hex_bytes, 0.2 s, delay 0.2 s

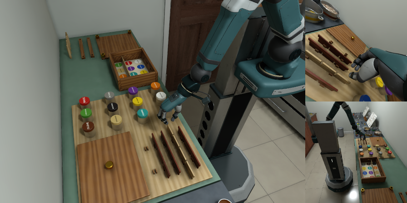R 75 647 560, 0 100 0, -95 0 -30, 15, tips 15 32 124, 24 62 125, 7 62 125. Base. Camera 767, 0 70 72, 100 -1 0

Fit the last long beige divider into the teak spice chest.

800800800800800800D63800800800800800800800800800978801810
